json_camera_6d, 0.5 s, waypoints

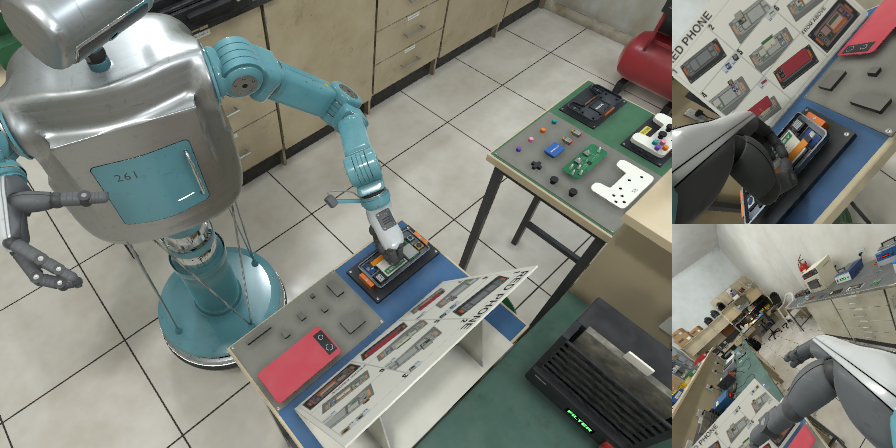R -333 16 618, 98 19 11, -13 90 -41, 96, tips 15 -12 123, 21 106 124, 4 106 125. L 114 75 1065, 7 60 80, -53 -65 54, 0, tips 17 -38 106, 19 -53 107, 6 -43 74. Base. Camera 930, -2 -59 -81
{"right": {"position": [-0.333, 0.016, 0.618], "rotation": [0.182, -0.386, -0.904, -0.127, 0.903, -0.411], "gripper": 0.096, "thumb": [0.015, -0.012, 0.123], "index": [0.021, 0.106, 0.124], "middle": [0.004, 0.106, 0.125]}, "left": {"position": [0.114, 0.075, 1.065], "rotation": [-0.842, 0.466, -0.272, -0.534, -0.651, 0.540], "gripper": 0.000, "thumb": [0.017, -0.038, 0.106], "index": [0.019, -0.053, 0.107], "middle": [0.006, -0.043, 0.074]}, "base": [0.000, 0.000, 0.000]}

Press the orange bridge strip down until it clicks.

{"right": {"position": [-0.332, 0.016, 0.618], "rotation": [0.182, -0.386, -0.904, -0.128, 0.903, -0.411], "gripper": 0.096, "thumb": [0.015, -0.012, 0.123], "index": [0.021, 0.106, 0.124], "middle": [0.004, 0.106, 0.125]}, "left": {"position": [0.114, 0.081, 1.075], "rotation": [-0.842, 0.465, -0.272, -0.534, -0.654, 0.536], "gripper": 0.000, "thumb": [0.018, -0.042, 0.107], "index": [0.020, -0.051, 0.107], "middle": [0.006, -0.043, 0.074]}, "base": [0.000, 0.000, 0.000]}
